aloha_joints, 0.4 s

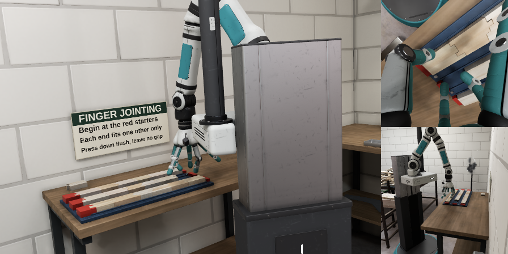R joints -39 25 139 -2 17 16, 324 205 78, -1 -1 -100, 91 41 -1, 60, tips 0 -38 147, 109 -35 133, 22 31 147, -23 31 147, -111 -36 131. Torso joints 785. Base. Camera -991 403 439, 98 -16 -15, -17 -98 -7
[-0.674, 0.431, 2.419, -0.027, 0.302, 0.280, 0.38, 0.000, -0.038, 0.147, 0.109, -0.035, 0.133, 0.022, 0.031, 0.147, -0.023, 0.031, 0.147, -0.111, -0.036, 0.131, 0.785, 0.000, 0.000, 0.000]

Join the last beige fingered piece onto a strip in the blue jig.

[-0.675, 0.432, 2.418, -0.028, 0.303, 0.281, 0.38, 0.000, -0.038, 0.147, 0.113, -0.036, 0.129, 0.022, 0.031, 0.147, -0.023, 0.031, 0.147, -0.112, -0.036, 0.129, 0.785, -0.028, 0.063, 0.002]
